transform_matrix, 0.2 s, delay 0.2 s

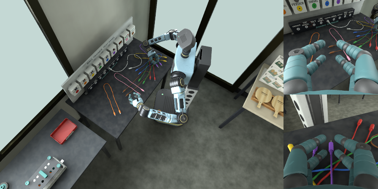R 283 -187 43, -66 63 -40, 69 72 0, 16, tips 19 -17 131, 19 15 131, -19 16 131, -19 -16 130. L 402 359 255, 58 -69 -42, -76 -64 0, 22, tips 19 19 131, 19 -19 131, -19 -19 131, -19 19 131. Base. Camera 211 1068 1731, 7 -45 -89, -98 -21 3
right matrix: -0.288 0.691 -0.663 0.283 0.277 0.723 0.633 -0.187 0.917 -0.001 -0.400 0.043; gripper: 0.016; thumb: 0.019 -0.017 0.131; index: 0.019 0.015 0.131; middle: -0.019 0.016 0.131; ring: -0.019 -0.016 0.130
left matrix: 0.271 -0.765 0.584 0.402 -0.323 -0.644 -0.693 0.359 0.906 -0.001 -0.422 0.255; gripper: 0.022; thumb: 0.019 0.019 0.131; index: 0.019 -0.019 0.131; middle: -0.019 -0.019 0.131; ring: -0.019 0.019 0.131
base: 0.000 0.000 0.000

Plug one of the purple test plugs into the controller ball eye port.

right matrix: -0.290 0.691 -0.662 0.280 0.282 0.722 0.631 -0.184 0.915 -0.004 -0.405 0.032; gripper: 0.017; index: 0.019 0.017 0.131; ring: -0.019 -0.017 0.131
left matrix: 0.272 -0.765 0.584 0.402 -0.322 -0.644 -0.694 0.358 0.907 0.001 -0.421 0.255
